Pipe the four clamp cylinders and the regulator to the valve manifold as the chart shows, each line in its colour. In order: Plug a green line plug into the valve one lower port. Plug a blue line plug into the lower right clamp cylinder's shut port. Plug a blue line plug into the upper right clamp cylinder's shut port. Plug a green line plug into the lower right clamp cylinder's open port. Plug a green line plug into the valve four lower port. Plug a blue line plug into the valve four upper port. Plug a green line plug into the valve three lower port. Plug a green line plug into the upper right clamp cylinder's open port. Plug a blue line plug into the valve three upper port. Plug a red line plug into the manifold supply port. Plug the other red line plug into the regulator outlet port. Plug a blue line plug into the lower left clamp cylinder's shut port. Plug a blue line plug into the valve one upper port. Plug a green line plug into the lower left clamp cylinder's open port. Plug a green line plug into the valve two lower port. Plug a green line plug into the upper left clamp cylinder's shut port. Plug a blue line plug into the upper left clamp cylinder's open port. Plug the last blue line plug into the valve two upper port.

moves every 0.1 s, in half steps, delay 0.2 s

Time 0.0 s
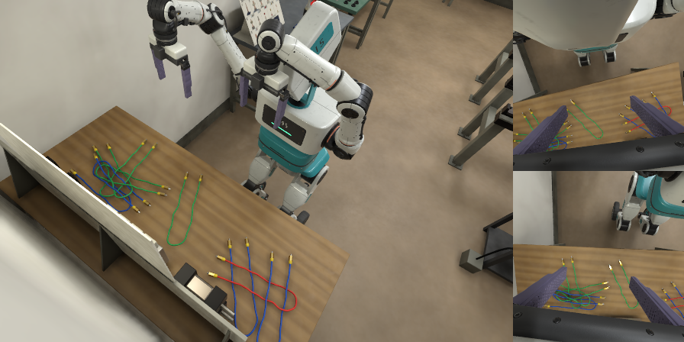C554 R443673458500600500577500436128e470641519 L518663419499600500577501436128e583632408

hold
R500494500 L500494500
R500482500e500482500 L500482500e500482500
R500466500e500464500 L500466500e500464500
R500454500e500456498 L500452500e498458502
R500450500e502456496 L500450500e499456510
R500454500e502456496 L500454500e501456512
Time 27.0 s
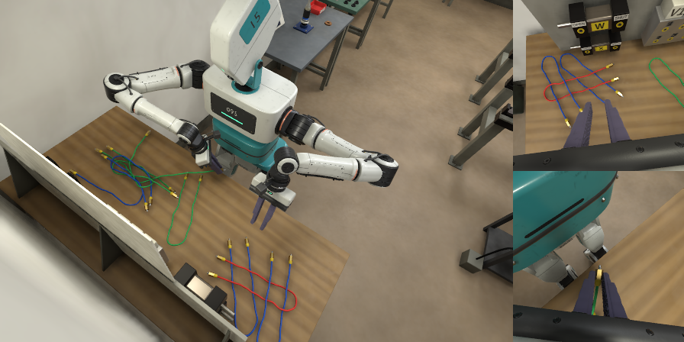C554 R488757423540592504509501400015e395678453 L521717347480593470417500556026e609666373

R566510435498530502500
R566506433498532502500
R562502435498532502500
R555502440500530502500
R541500454500524502500
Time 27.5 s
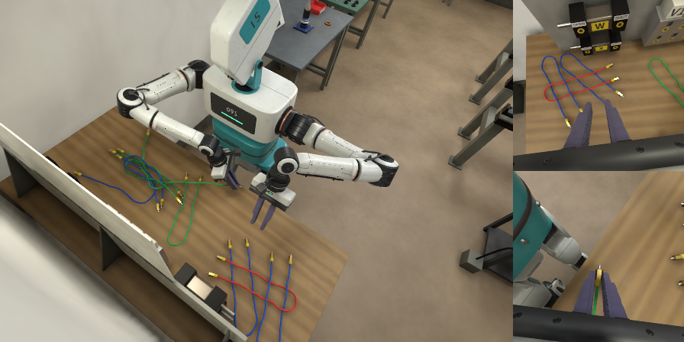C554 R506760406538592493480500402015e412677434 L522717347480593470417500556026e609666373

R528500469498516500500
R514500485498508500500
R502500496
hold
hold
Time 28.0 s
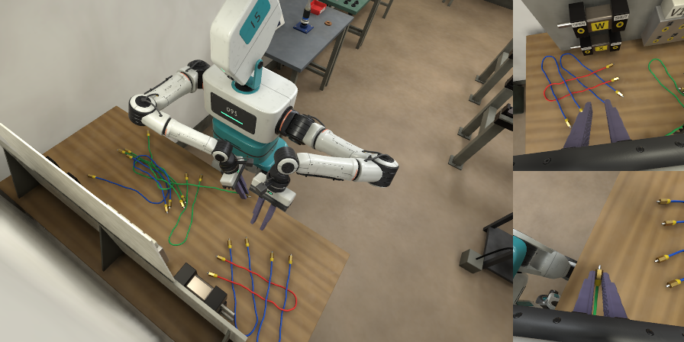C554 R513760399535593488468500405015e420677429 L521717347480593470417500556026e609666373

R489498493500510500500
R472496481500522500500
R450496466502538502500e484478514
R429496454504552504500
R416498446504562504500
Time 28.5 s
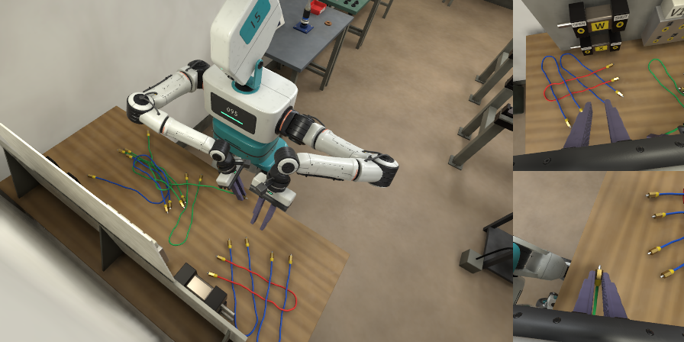C554 R506759394532593483452500412015e417674431 L522717347480593470417500556026e609666373

R412502446502566504500
R421510451502558504500
R438518461502546502500
R460530477502530502500
R481536488500514502500
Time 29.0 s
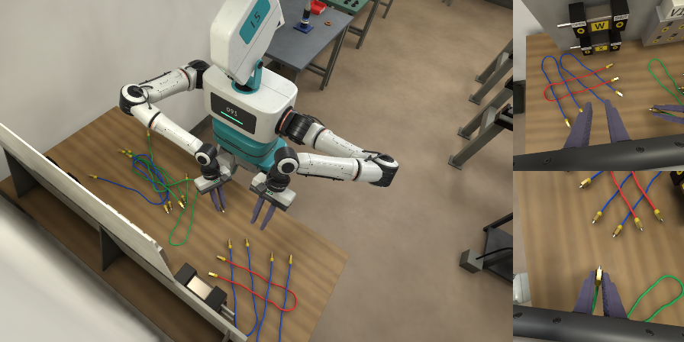C554 R485761381517594472413500450015e412672435 L522717347480593470417500556026e609666373

R494534495500506502500
R498530500500502500500
R500524500e502510496
R500522502e507506495
R500516500
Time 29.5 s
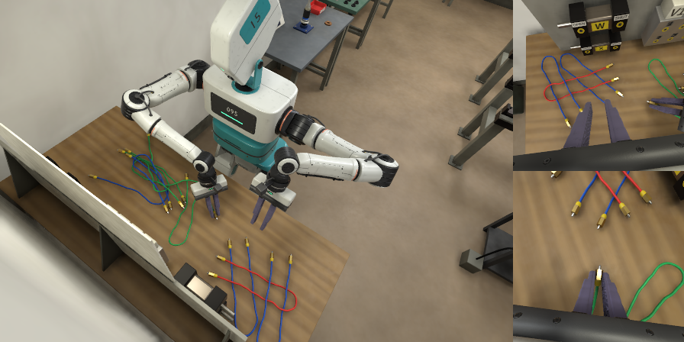C554 R483769379514595471410500456015e413676434 L522717347480593470417500556026e609666373

R500510500500500500511
R500504500
hold
R500500500
hold
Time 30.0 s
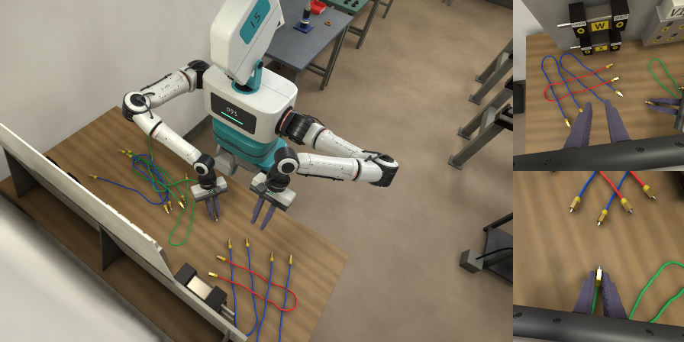C554 R483772379514595471410500456026e414677433 L522717347480593470417500556026e609666373

hold
R500498500
R500490500
R500480502
R494464513
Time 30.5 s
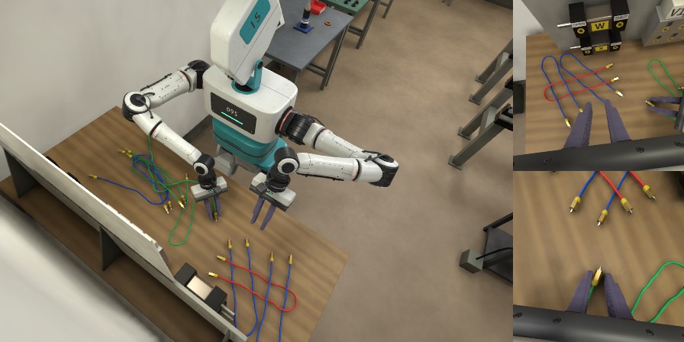C554 R483771379514595471410500456026e414677433 L522717347480593470417500556026e609666373

R489454523
R487460525
R487472523
R492486513
R497496506
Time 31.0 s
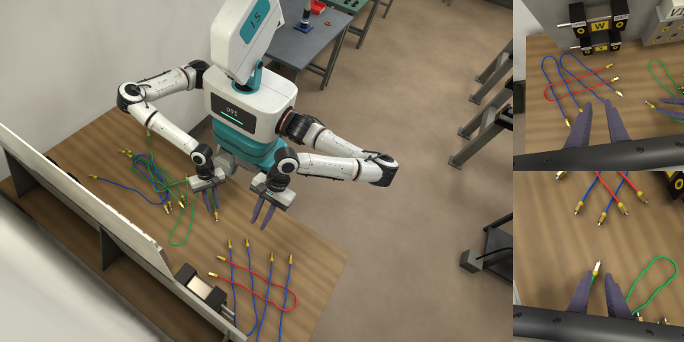C554 R480762384514594470410500456026e409670438 L522717347480593470417500556026e609666373

hold
hold
R500490500 L493506505500496500500
R498478500 L486514513500492500500
R487466507500504500500 L475526523500486500500
R474458515500510500500 L466538534502480500500
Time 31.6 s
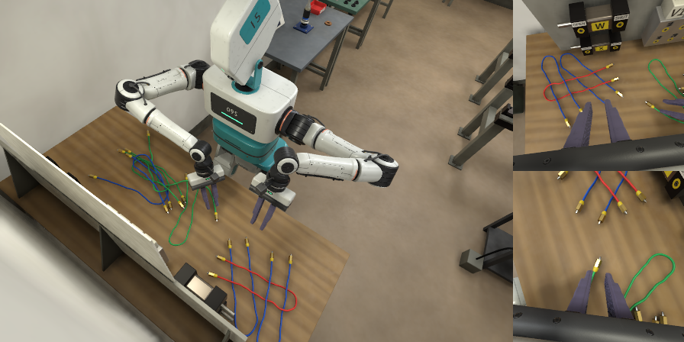C554 R480759385514595471410500456026e408669439 L521718348480593470416500554026e607665372

R453452525500518500500 L455548545502474500500
R436452535500524500500e461462562 L448554552500470500500e405442469
R421454541500528500500e455464577 L445558556500468500500e385444469
R412458548500532500500e452474587 L445558556502468500500e372458471
R410462550500534500500e455482594 L443560556504468500500e364472478
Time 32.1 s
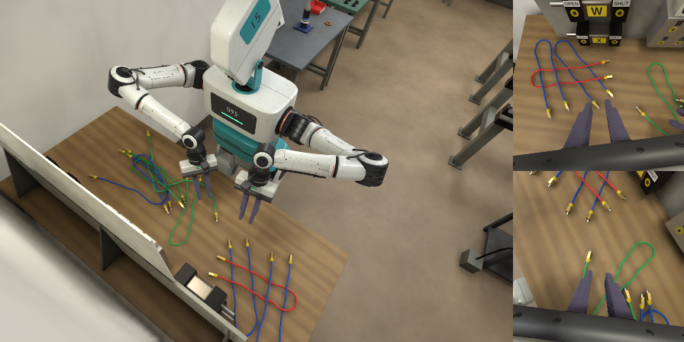C554 R468747392510594468404500471026e399660454 L509730359489593466406500533026e585652364

R408464550500534500500e459490598 L443558556502468502500
R408464550500534500500e466492601 L445558558502468502500
R408462550500534500500 L445558556502468502500
R408462550502534502500 L446560554502468502500
R408462552502534502500 L450558551502472502500
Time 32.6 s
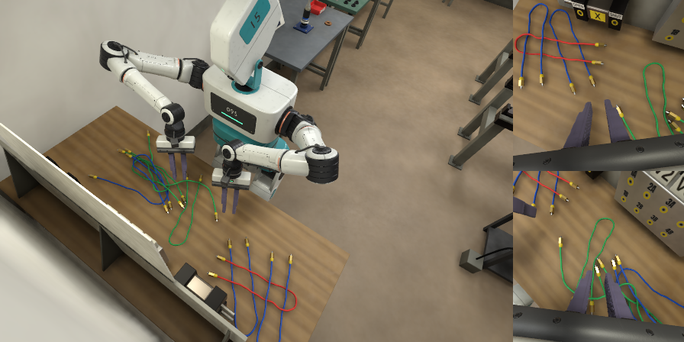C554 R442736405500594465400501502026e388658482 L494747375499594466400500503026e546650361

R408462552500534502500 L461552540502478500500
R408460550500534502500e498516592 L471542529502484500500
R408460550500534502500 L484530516502490502500
R410462550502534502500 L493518507
R416466545502530502500 L498508504
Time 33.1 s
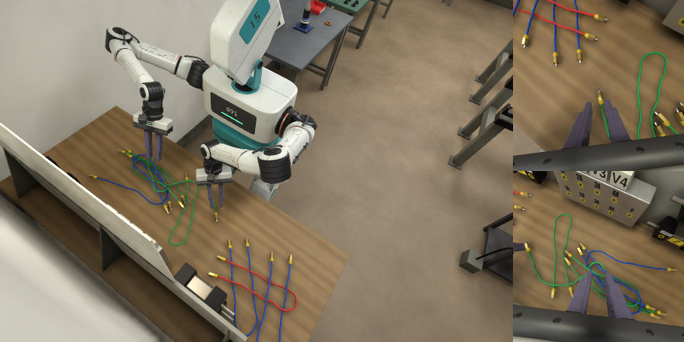C554 R420727418490593466405501531026e386662504 L483760385507594468402501482026e526657364

R429472538502524502500
R448480528502518500500
R468486516500512500500 L500500498
R485494506500506502500 L500500498500498500500
R496498504
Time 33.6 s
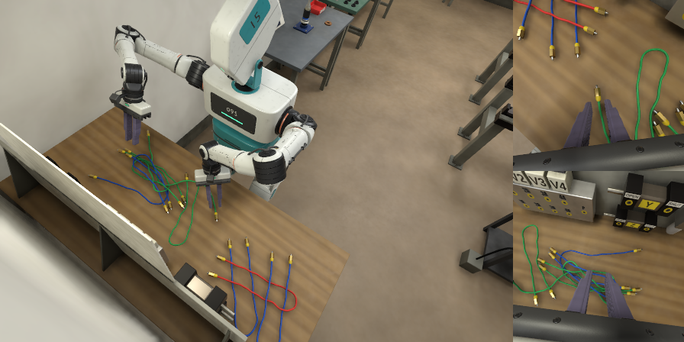C554 R399718430481594470416501554026e387670520 L482762387506595468402500480026e524659364

L500500500500500500500
hold
hold
R500508500502494500500
R500516504502484498514
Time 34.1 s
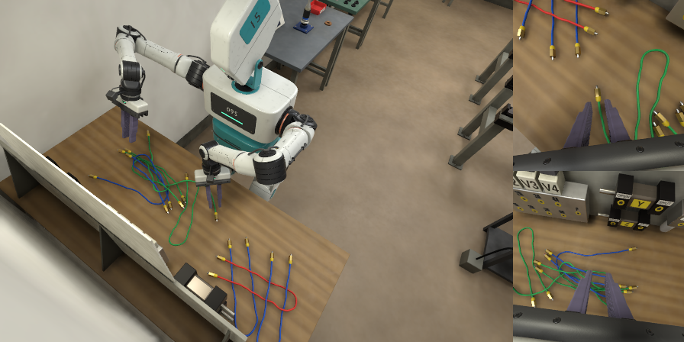C554 R398717430480593470417500556026e387670520 L482762386506595468402500480026e524659364

R497530508502468498500
R498542514504456498500
R498554518506444497500
R498562520508434497500
R498566522508432499500
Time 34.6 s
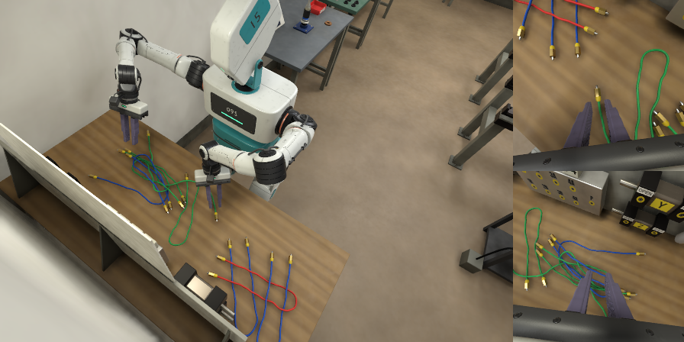C554 R397725433490595469405500530034e388675524 L482762386506595468402500480026e524659364

R498564522508432501500
R495564524508430503500
R495564526508430503500
R495564526508432503500
R495562524507432505500e497494488
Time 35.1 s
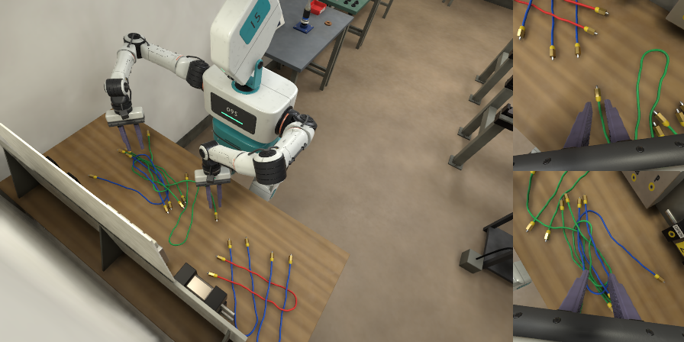C554 R396743439508597477406500466040e389683529 L482762386506595468402500480026e524659364

R494556521505438507500
R492546517503450506500
R496534514504464502500
R497520508502478502500
R500508504500490502500
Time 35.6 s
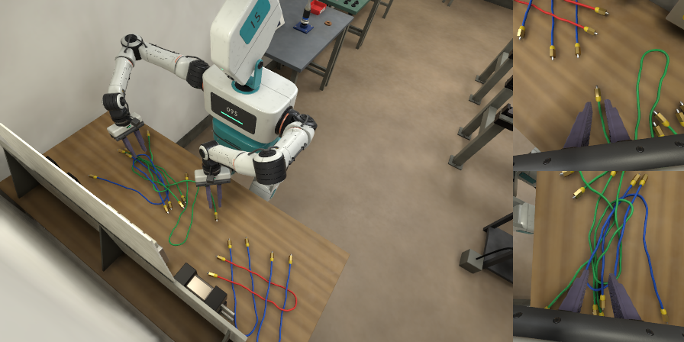C554 R395759445515598489441500420040e388683526 L482762386506595468402500480026e524659364

R500502502
hold
hold
R498512500502500500497
R496524500
R494536499500500500500
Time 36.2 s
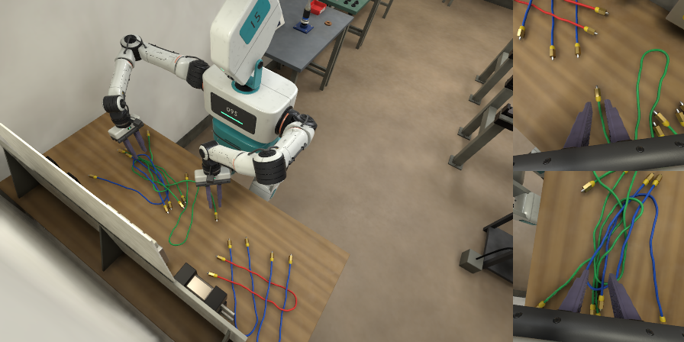C554 R395760445514598490444500417040e387683526 L482762386506595468402500480026e524659364

R494542499
R496540500
R498534500
R498524500
R498516500
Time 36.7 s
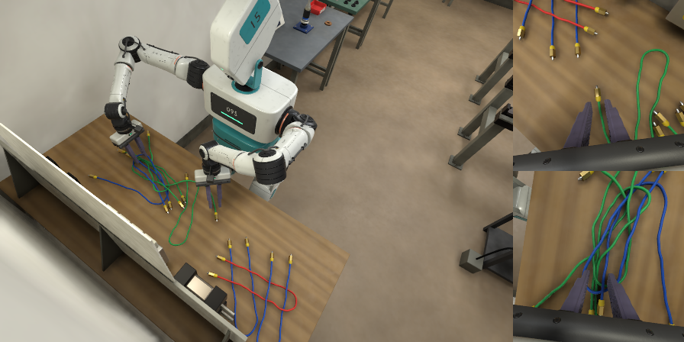C554 R393770445514599491444500417037e386684523 L482762386506595468402500480026e524659364

R500510500
hold
R500504500500500500463
hold
hold
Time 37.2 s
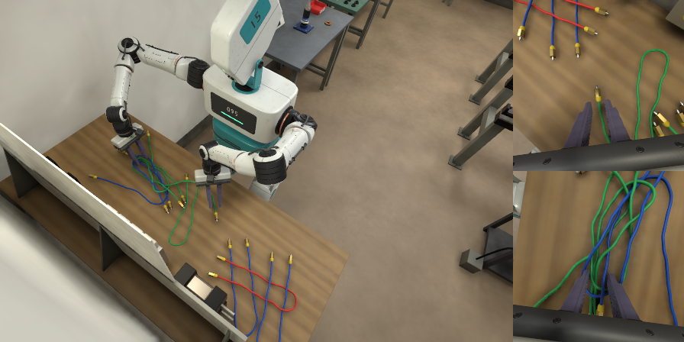C554 R393773445514599491444500417037e386684523 L482762386506595468402500480026e524659364

hold
hold
hold
hold
hold
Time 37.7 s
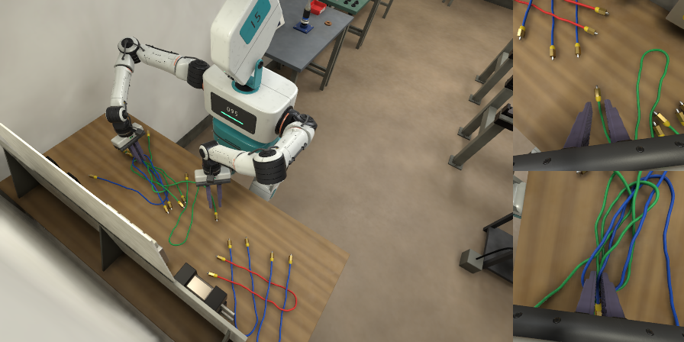C554 R393773445515599491444501417010e386684523 L482762386506595468402500480026e524659364

L501508492
L502518482
L503530474500498500500
L503538470
L502536478
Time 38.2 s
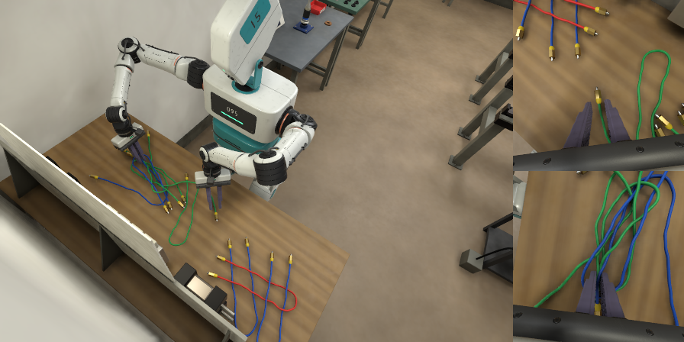C554 R393773445515598491445501417010e386684523 L483765384506595468402500479026e525661363

L503530490e496512498
L500520496
L498514500
hold
L500502500
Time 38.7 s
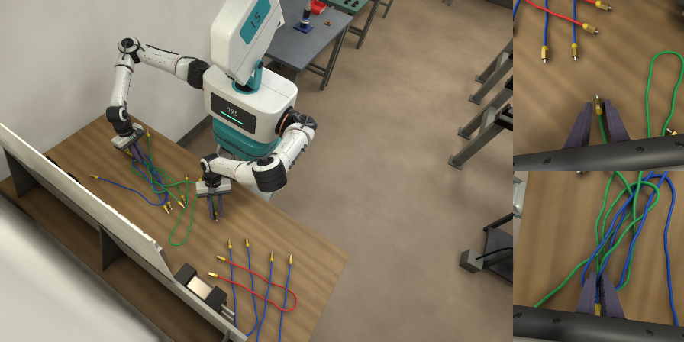C554 R393773445515598491445501417010e386684523 L483773380507595468402500479026e524665362

L500500500502500500474
hold
hold
hold
hold
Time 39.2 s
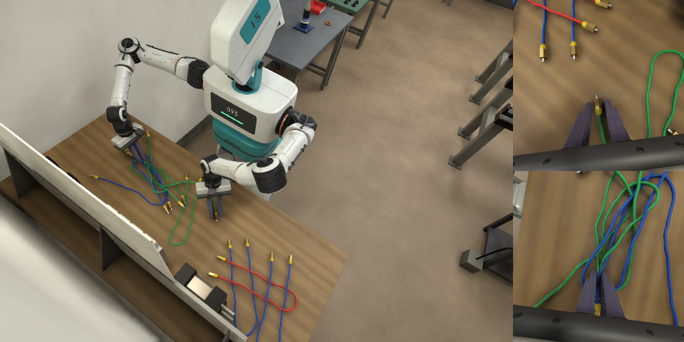C554 R393773445515598491445501417010e386684523 L483774380507595469402500479026e525665362

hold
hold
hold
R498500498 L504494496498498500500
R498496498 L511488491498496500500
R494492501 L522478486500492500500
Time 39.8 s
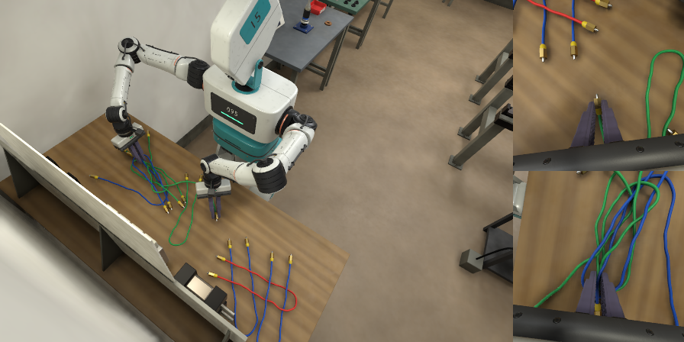C554 R393773445515598491445501417010e386684523 L484773380507595468402500478013e525665362

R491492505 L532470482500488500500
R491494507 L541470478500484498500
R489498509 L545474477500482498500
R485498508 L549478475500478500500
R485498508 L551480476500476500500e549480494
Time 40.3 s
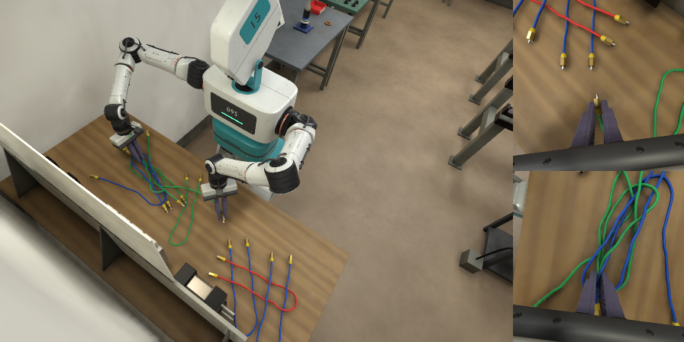C554 R391772447514598491444500417010e387684525 L493766375511595470406500466014e536660359

R487500509 L553484474500478498500
R487502511 L553488474498482498500e558504486
R487500511 L554492472498484498500e564522483
R487498511 L554494472500486498500e572528484
R485500508 L552496472500488498500e574532486
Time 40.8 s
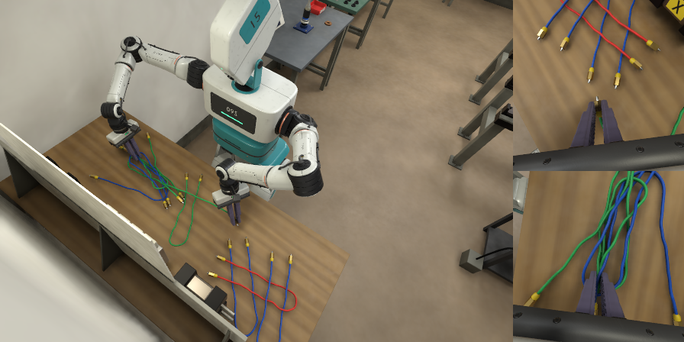C554 R388772449515598490444500417010e388685527 L507762368516595472414500449013e552659356

R485500508 L552496472498488498500e574530490
R487500511 L554496472498488498500e573530496
R487500509 L554496472498490500500e572522504
R489500507 L552496472498490500500e574530506
R491498505 L552496472500490498500
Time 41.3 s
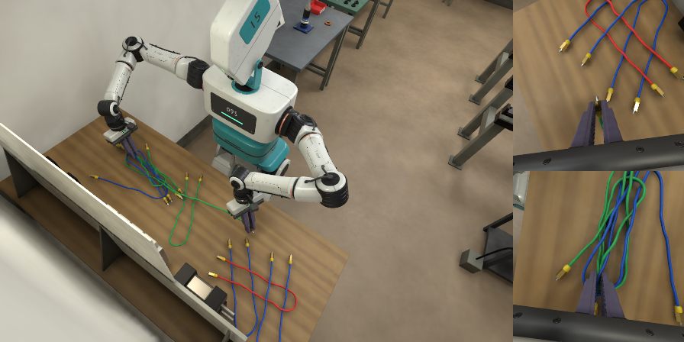C554 R384772451515598490444500417010e389686529 L522761360520595474421500439013e574667354

L549498473500492498500
L545498477498494500500
L534498482498494500500
L521498488
L509498495500498498500e516510502
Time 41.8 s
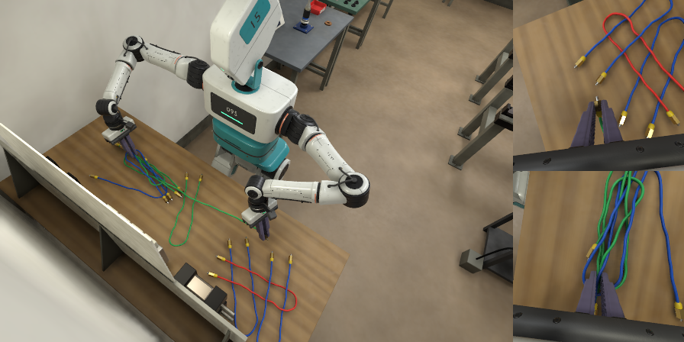C554 R383771452514598490444500417010e389686529 L534760354521595475425500434013e590673358

L502500498e508510499
Le502504498
hold
L500498500
R498500502 L504498496
L511500493500498500500
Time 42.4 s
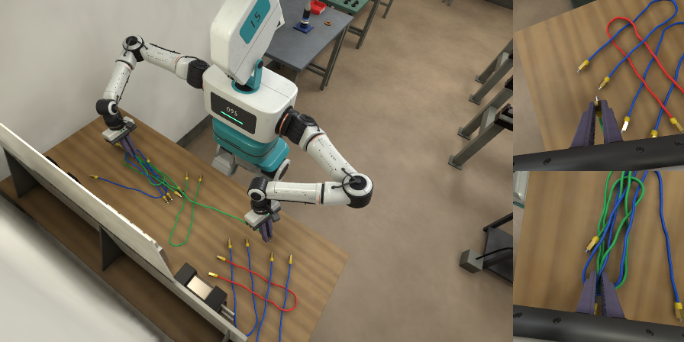C554 R383771452514599491444500417010e389685529 L535760353522594476426500433013e591674359

R496500504 L524500487500496500500
R493500505 L533498480500496500500
R491500505 L537496478500494500500
R491500505 L539496476498494500500
R491500507 L539498474498494500500
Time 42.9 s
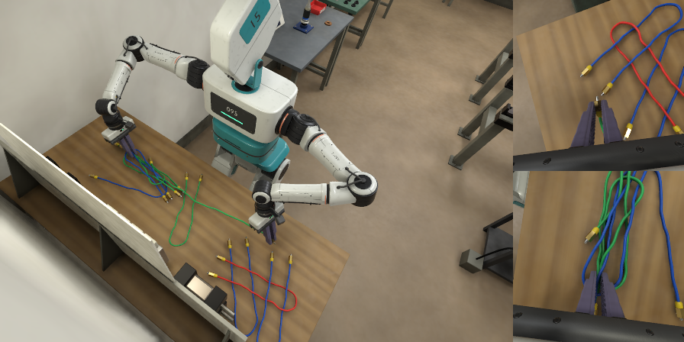C554 R382772453515598490444500417010e389686530 L540760350522595477427500431013e597676361

R491500507 L541498475500494498500
R491500505 L541496476500494498500
R491498505 L539496476498494500500
R491498507 L539496474498494500500
R491500507 L539494472498494498500
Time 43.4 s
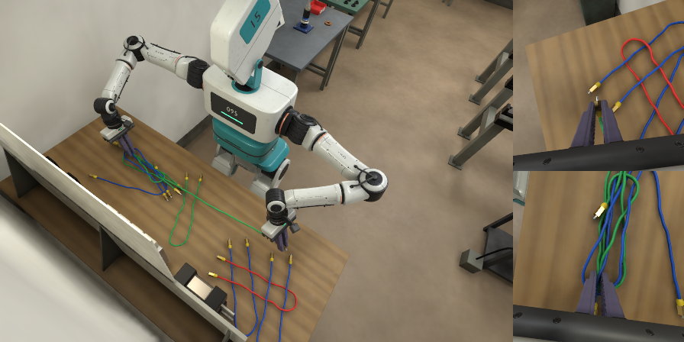C554 R380772454515598490444500417010e389686530 L551759343524595478431500427013e607680368

R491500505 L537494472
R492500503 L535494472500496500500
R494500503 L535492472500496500500
R496500504 L537492472
L537494474500496500500
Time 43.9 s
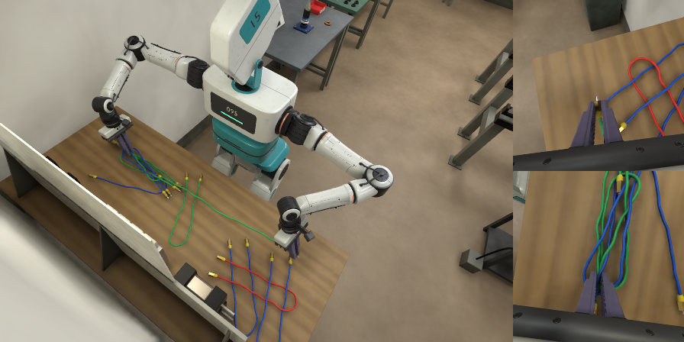C554 R378772455515598491444500417010e390686531 L562757335525595479435500424013e616684376

L535494474
L533492474498496498500
L531492475
L522496482500498500500
L513498489
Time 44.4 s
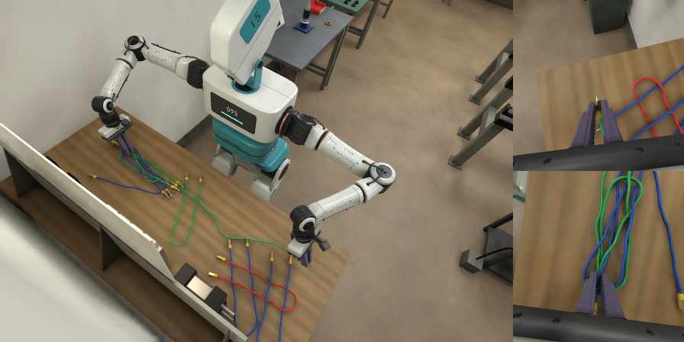C554 R378772456514599491444500417010e390686531 L571756329526594480438500422013e619686379

L507498495
hold
hold
hold
R494500501
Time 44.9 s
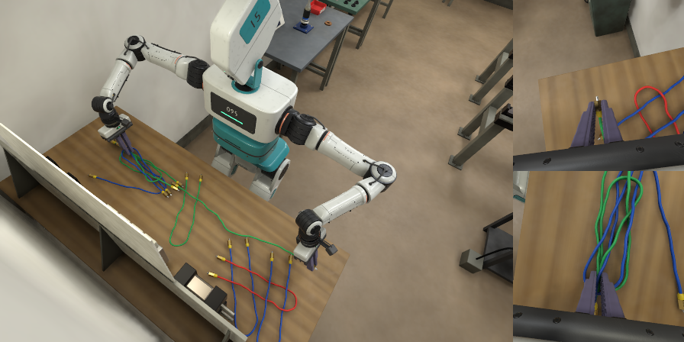C554 R378772456514599491444500417010e390686531 L575755326526594480438500421013e620686380

R487500505
R481502510
R474502515 L498500502
R470502517 L491496507
R472504515 L480490516500504500500
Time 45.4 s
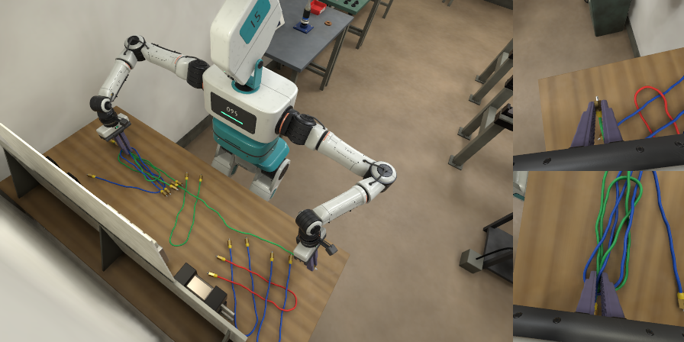C554 R375772457515598491444500417010e390686532 L575755326526595480438500421013e620686380

R479504512 L462484532500508500500
R485502508500500500520 L446478546500510500500
L431472557500512500500
L422468564502514500500
L418470567502516500500
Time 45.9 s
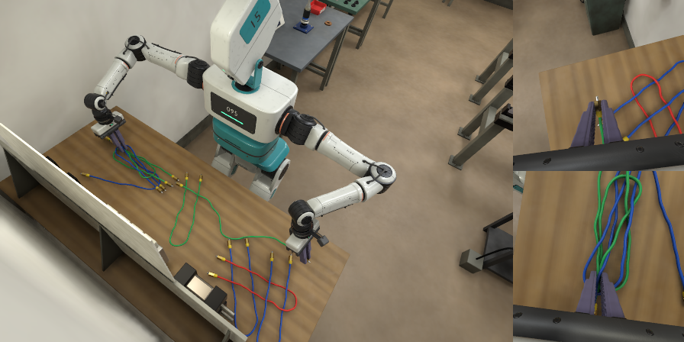C554 R369773460515598490444500417010e390686532 L565751334524594477434499425013e617684377

L416474567502520500500e445458455
L412480566502524500500e435452452
R498498500 L412482566502526500500e425454453
R500494500 L410486566502528502500e414452458
R500486500 L408486564502530502500
